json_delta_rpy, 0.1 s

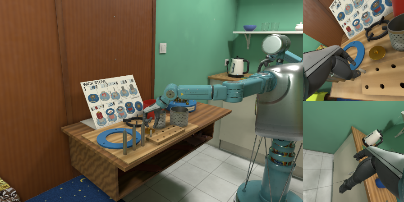R 424 -521 249, 0 0 -100, 88 -48 0, 96, tips 15 -12 123, 21 106 124, 4 106 125. L 385 780 92, 0 0 -100, -85 -53 0, 11, tips 15 -28 125, 15 -65 125, 7 -44 74. Base. Camera -422 1443 538, 74 -61 -29, -63 -78 2

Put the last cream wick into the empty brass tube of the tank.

{"left": {"position": {"x": 0.6, "y": 0.2, "z": -5.0}, "rotation": {"roll": 0.2, "pitch": 0.2, "yaw": 0.0}}}
